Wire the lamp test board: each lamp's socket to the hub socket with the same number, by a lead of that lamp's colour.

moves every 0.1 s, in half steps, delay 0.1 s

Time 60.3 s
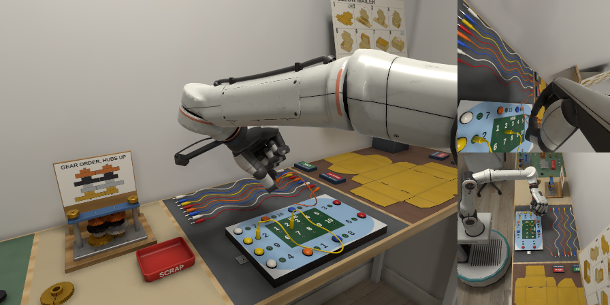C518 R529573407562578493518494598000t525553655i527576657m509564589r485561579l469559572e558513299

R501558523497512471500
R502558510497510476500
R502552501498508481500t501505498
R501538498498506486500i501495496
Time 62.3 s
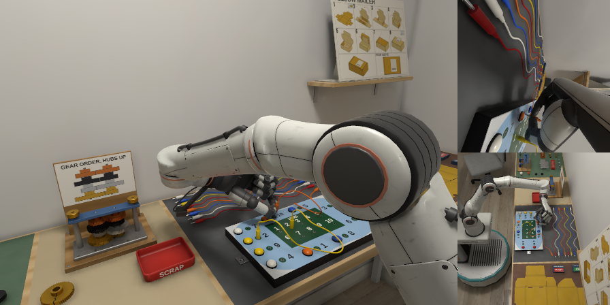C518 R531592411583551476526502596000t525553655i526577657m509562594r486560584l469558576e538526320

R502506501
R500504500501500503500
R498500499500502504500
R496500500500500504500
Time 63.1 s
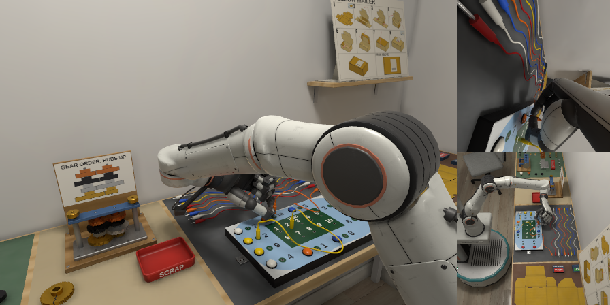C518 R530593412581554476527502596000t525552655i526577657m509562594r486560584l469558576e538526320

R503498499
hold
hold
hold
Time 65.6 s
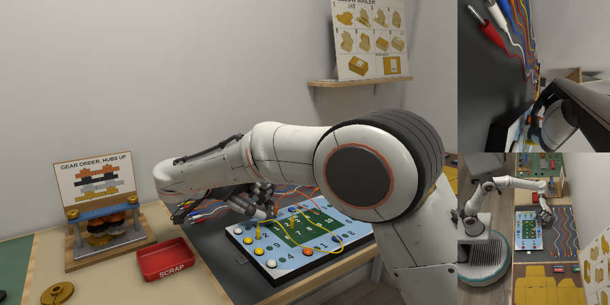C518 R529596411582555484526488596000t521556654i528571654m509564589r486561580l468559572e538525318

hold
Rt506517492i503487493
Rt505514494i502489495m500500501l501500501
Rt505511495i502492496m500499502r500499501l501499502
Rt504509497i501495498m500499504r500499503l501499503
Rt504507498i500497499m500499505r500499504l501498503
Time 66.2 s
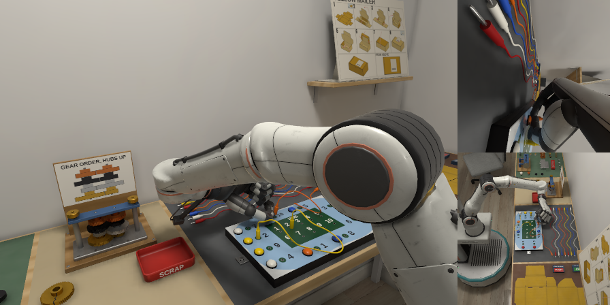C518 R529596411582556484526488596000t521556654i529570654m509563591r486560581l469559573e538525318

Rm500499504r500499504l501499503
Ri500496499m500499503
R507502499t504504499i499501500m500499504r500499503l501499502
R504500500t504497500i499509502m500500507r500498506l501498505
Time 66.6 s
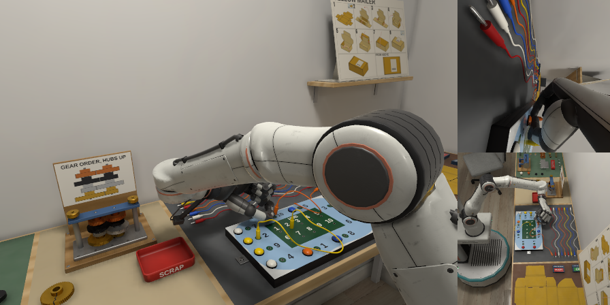C518 R529596411582556484526488596000t521556654i528570655m509562596r486559585l469557577e538525318

R504498500t504493500i498514502m499500507r500498507l500499506
R505496498t503492500i498513502m499500507r500499507l500499505
R508486497t503492501i498512503m500500503r500500503
R509476496t503494501i499504500m500500502l501500502
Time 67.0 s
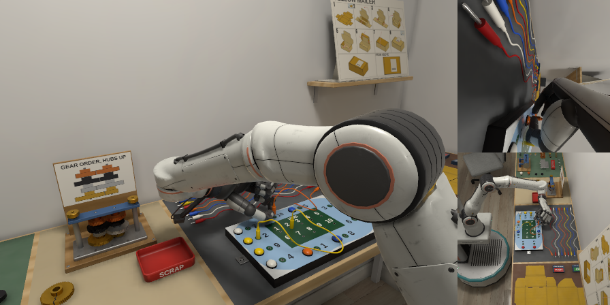C518 R529595411582556484527488596002t523550654i526584656m509562604r486557593l469555583e538525318

R513472496501500503500t501497501i499500500
R515478497t500501500i500499500
R513486497t499502500i500499500
hold
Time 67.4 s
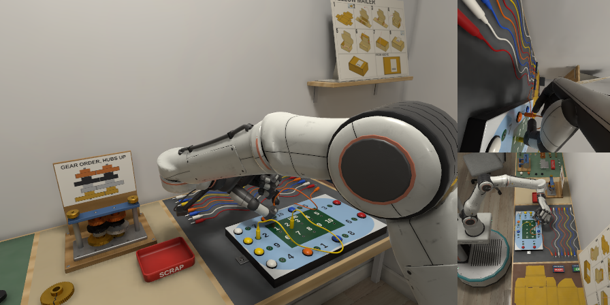C518 R532590411581557484527488596006t525546655i525586657m509562605r486557593l470556585e541523316

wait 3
R501498498
Rt500503499i500496499m500500499r500500499l500500499
R501496498t500501500i500497500m500500501r500500501l500499500
Rt500504500i501495500m500500501l500499500
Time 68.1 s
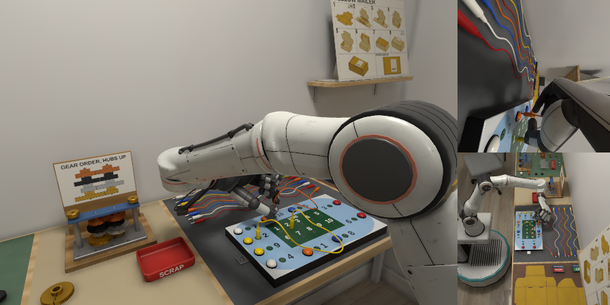C518 R532590411581556484527488596004t525548655i525586657m509561605r486557593l470556585e541523316

Ri501495500r500500501l500500501
Rt500504500i501495500
Rt500503500i500495500
Rt500504500i500495500
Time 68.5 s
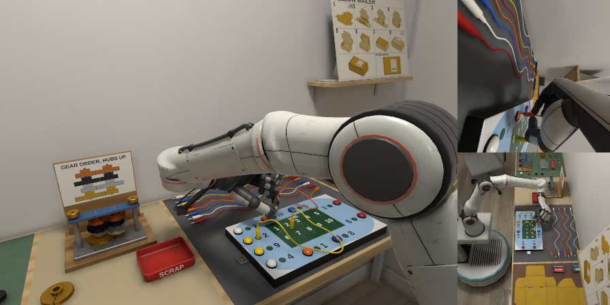C518 R532590411581556484527488596000t525552655i526580657m509561606r486557594l470555585e541523316

Ri500495500
Rt500501499i500497498m500501499r500500499l501500499
Rt501507497i502492496m500500496r500500496l501501496
Rt501511494i502489493m500499495
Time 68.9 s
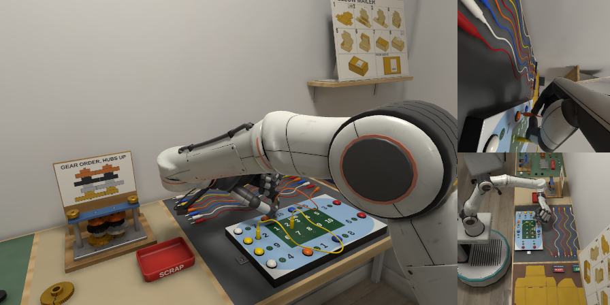C518 R532590411581556484527488596000t524554655i526577658m509561605r486557594l470555585e541523316

Rt501512495i502489494m500500495r500500496l501501496
R501500498i502489494m500500495r500500496l501501496
R501504498m500500495r500500496
R503510499t502511495m500500496r500500496l500501497
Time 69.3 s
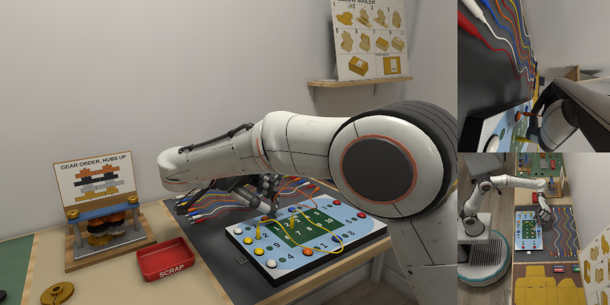C518 R532590411581556484527488596000t524555654i526576656m509562599r486557589l470557580e541523316

R504516497m500500496r499501496l500501497
R505518496i502488494m500500496r499501496l500501497
R505522496m500500496r500501496l500501497
R505522496m500501497r500501497l500501497
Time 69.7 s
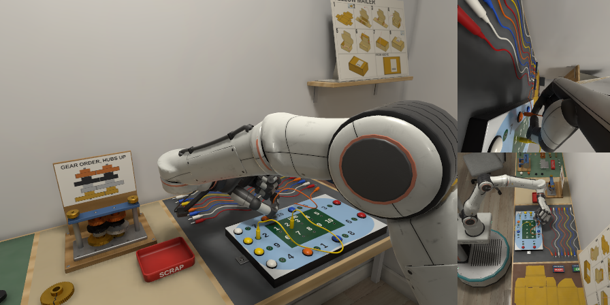C518 R532591411581557485527488596000t523556654i526576656m509562594r486558584l470558576e541523316

R503520495
R503514495m500502498r499502498
hold
hold
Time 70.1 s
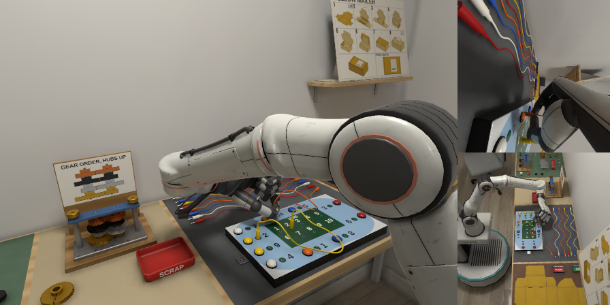C518 R532593411581557485527487596000t523556653i526576656m509564589r486560580l469559573e541523316

Rr500502499
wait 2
R501514494t504511495i503487493
R502514492
R504516493
R505518496
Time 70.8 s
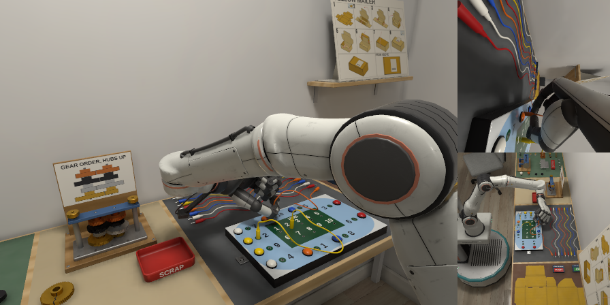C518 R532592411581557485527487596000t524556653i529576657m509564589r486561579l469559573e541523316

R502518496
R499518497
R497518496
R496518495
R498518495
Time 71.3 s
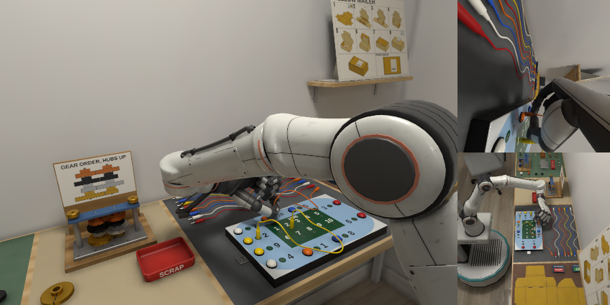C518 R532592411580558485527487595000t523556653i529576656m509564589r486561579l469559573e541523316

hold
hold
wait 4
R501512494t503510496i499488494
R501506494t503509496i499489494
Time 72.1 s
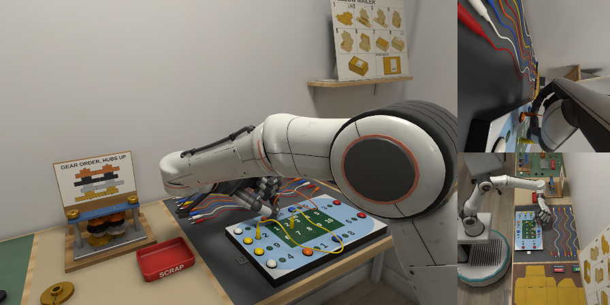C518 R532592411580558485527487595000t523556653i529576656m509564589r486561579l469559573e541523316

R500502496t502505497i499493496m500499503r500499502l501499502
R500500496t502497500i500503499m500498510r500499505l501497508
R500498496t502492501i499509500m500499509r500495510l501498506
R499498497t501492501i499509500m499500512r500497511l501498509
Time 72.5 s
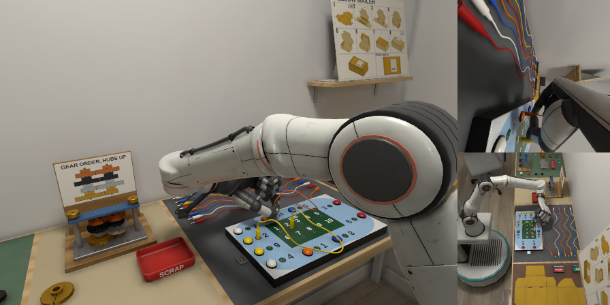C518 R532592410581557484527488596000t524554653i526578656m510562596r486560583l470557577e541523316

R495496502t500494501i499508501m499500507
R487492503i500503501m500499505r500501504l501499504
R482478504501508507500i500500501m500500502l500500502
R483466507503516515500i500499500r500500501l500500501
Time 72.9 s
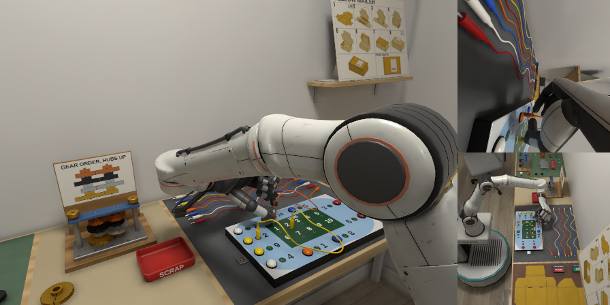C518 R530591411581557484527488595006t524547655i525587657m509561605r486557593l470555584e540523317

R493462510504522518500t500501500
R504466513506524519500t500498500i499502499
R520476522508526520500
R534484529508526520500
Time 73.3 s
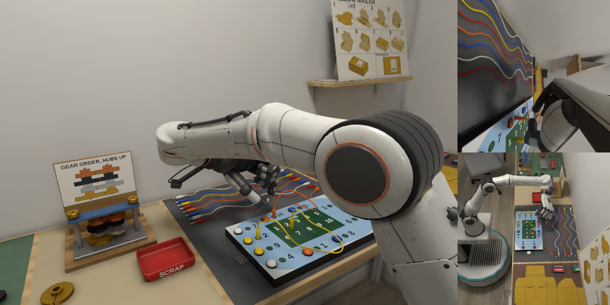C518 R528584413568568474545489589007t524546655i525587656m509562605r486557594l470555585e539526320

R540490532508526520500
R540492532510526519500
R540492532513526518500
R540492532513526518500
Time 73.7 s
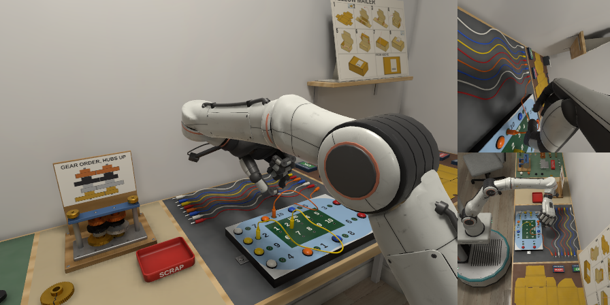C518 R535583420551580467563492577008t524545655i525588656m509562605r486557594l470555585e542528326

R540494532513524518500
R541494530514524516500
R541494530515526515500
R540496532518526514500
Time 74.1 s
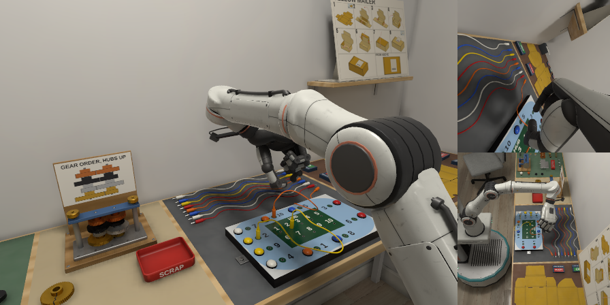C518 R543582427533589467578494562008t524545655i525588656m509562605r486557594l470555585e546529331

R540500532519526512500
R539500529519526512500
R539500529519526512500
R541500530519526512500
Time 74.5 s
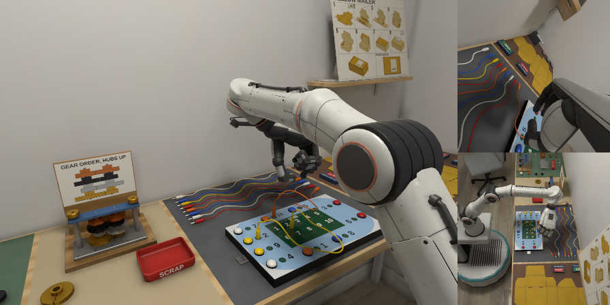C518 R550583434518595475590495544008t524545655i525588656m509562605r486557594l470555585e550531336

R540502532520526510500
R538504531520528508500
R537504528521528507500
R537504528521526507500
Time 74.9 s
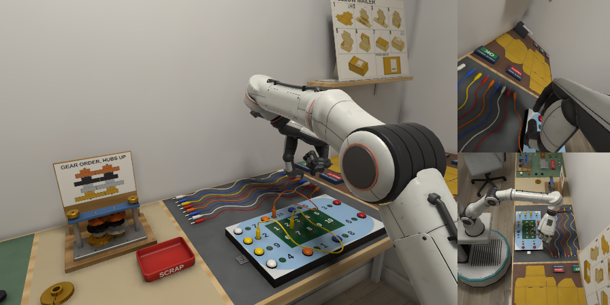C518 R558584442506599487597497524008t524545655i525588656m509562605r486557594l470555585e554533340

R538504531522526505500
R537506528522528505500
R530512525523528503500
R526518520521528502500
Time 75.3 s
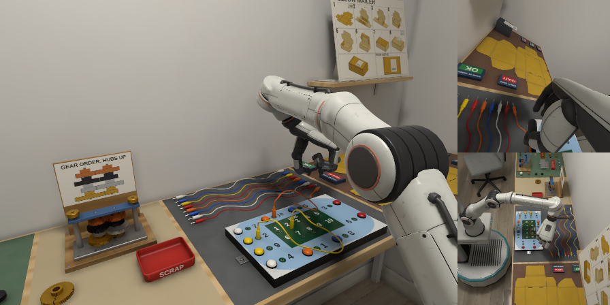C518 R566586449501600503600499502008t524545655i525588656m509562605r486557594l470555585e557535342

R515530510520526501500
R505538503521524499500
R501530498516518499500
R499518497510512498500
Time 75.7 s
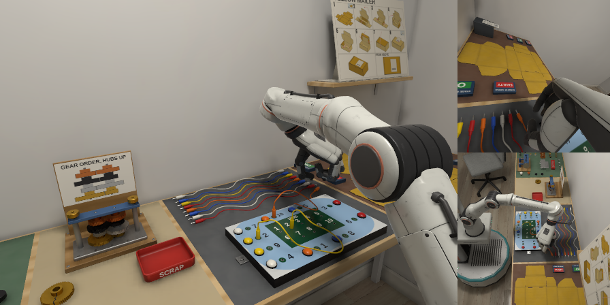C518 R569593453503598517599500483008t524545655i525588656m509562605r486557594l470555585e558534342

R499506497
hold
hold
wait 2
R504502509
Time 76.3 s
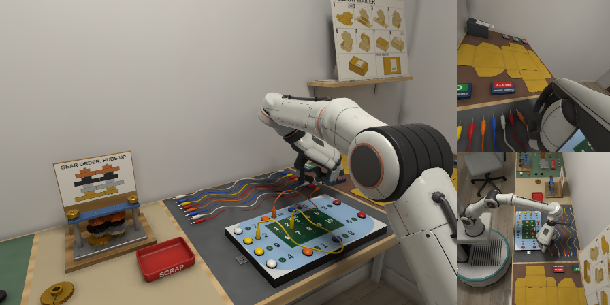C518 R569595453504598520598500480008t524545655i525588656m509562605r486557594l470555585e558534341

R506506519502502501500
R508516524
R508526524500502500500
R506534514500502500500
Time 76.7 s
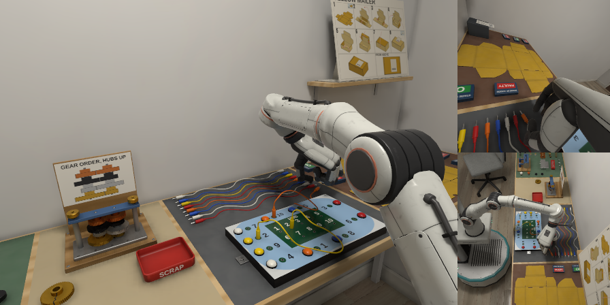C518 R570597456504598520598500479008t524545655i525588656m509562605r486557594l470555585e558538345

R503536504
R501526498
R499518497
R499508497
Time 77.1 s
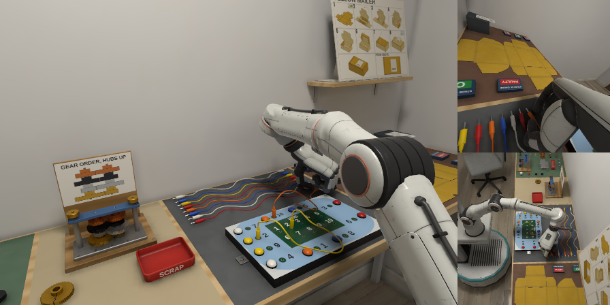C518 R570604458504598520598500478008t524545655i525588656m509562605r486557594l470555585e557540347

hold
hold
Rt500503501i500498501
Rt500505501i501496501
Rt500505500i501496500
